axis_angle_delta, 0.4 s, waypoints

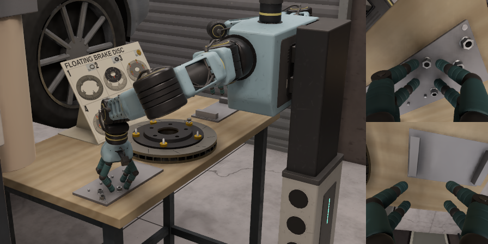R 382 -323 968, -10 -2 -99, 17 -99 0, 59, tips 19 -37 131, 19 38 131, -19 37 131, -19 -37 131. L 322 359 875, 8 -6 -99, 58 82 0, 25, tips 19 21 131, 19 -20 131, -19 -20 131, -19 20 131. Base. Camera -565 1375 1546, 52 -78 -35, -84 -55 0

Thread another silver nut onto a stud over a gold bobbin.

right position: 0.0 0.0 0.0; gripper: 5.8; thumb: 0.0 0.0 0.0; index: 0.0 0.0 0.0; middle: 0.0 0.0 0.0; ring: 0.0 0.0 0.0
left position: 0.1 -0.1 0.0; gripper: 2.0; thumb: -0.1 -0.5 0.0; index: 0.0 0.4 0.0; middle: 0.0 0.5 0.0; ring: 0.0 -0.5 0.0
base: 0.0 0.0 0.0
